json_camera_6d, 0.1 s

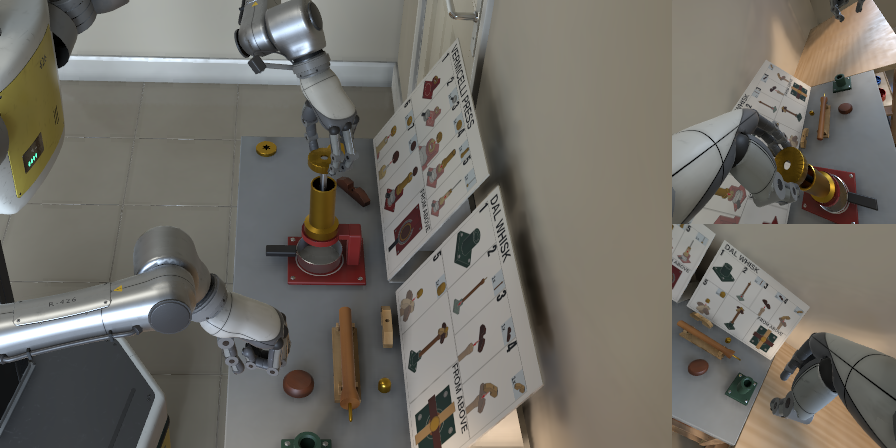R -110 193 1444, -5 73 68, 100 4 2, 17, tips 15 28 134, 17 74 135, 6 47 80, -11 43 71. L -18 -115 1804, -5 73 68, -64 -54 54, 49, tips 13 -16 134, 26 -81 135, 7 -81 135, -11 -46 60. Camera 1397, 5 -73 -68
{"right": {"position": [-0.110, 0.193, 1.444], "rotation": [0.012, -0.677, 0.736, 0.999, 0.042, 0.022], "gripper": 0.017, "thumb": [0.015, 0.028, 0.134], "index": [0.017, 0.074, 0.135], "middle": [0.006, 0.047, 0.080], "ring": [-0.011, 0.043, 0.071]}, "left": {"position": [-0.018, -0.115, 1.804], "rotation": [-0.763, 0.415, -0.495, -0.645, -0.543, 0.538], "gripper": 0.049, "thumb": [0.013, -0.016, 0.134], "index": [0.026, -0.081, 0.135], "middle": [0.007, -0.081, 0.135], "ring": [-0.011, -0.046, 0.060]}}

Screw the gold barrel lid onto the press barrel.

{"right": {"position": [-0.110, 0.193, 1.444], "rotation": [0.012, -0.677, 0.736, 0.999, 0.042, 0.023], "gripper": 0.016, "thumb": [0.015, 0.028, 0.134], "index": [0.016, 0.073, 0.135], "middle": [0.006, 0.047, 0.080], "ring": [-0.011, 0.043, 0.071]}, "left": {"position": [-0.018, -0.103, 1.815], "rotation": [-0.763, 0.411, -0.499, -0.645, -0.543, 0.538], "gripper": 0.034, "thumb": [0.015, -0.039, 0.130], "index": [0.025, -0.070, 0.133], "middle": [0.007, -0.069, 0.132], "ring": [-0.011, -0.046, 0.060]}}
